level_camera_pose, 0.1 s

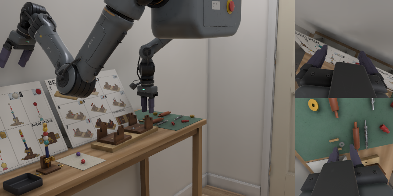R -7 403 1690, 0 100 0, 75 0 -66, 34. L -507 120 1300, -51 85 13, 38 9 92, 94. Base. Camera 464, 0 20 98, 100 2 0
R498601673500600500575500434034 L373530575449585513538509592094 B500500500

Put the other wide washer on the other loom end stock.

R497603674500600500579500439034
